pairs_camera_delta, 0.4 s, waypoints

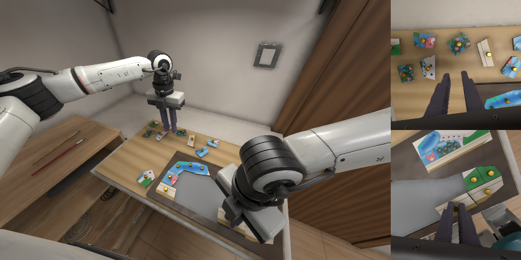R 98 238 349, 0 74 67, 51 57 -64, 10. L -106 -7 560, 0 75 67, 95 21 -23, 24. Base. Camera 463, 0 -75 -67

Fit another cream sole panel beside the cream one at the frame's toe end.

R: position x=-1 y=+1 z=+2 rotation rx=+0.0 ry=-0.3 rz=+0.4 grip=-10 | L: position x=+0 y=+0 z=+0 rotation rx=+0.5 ry=+0.0 rz=+0.0 | base forward=+0 left=+0 turn_left=+0.0
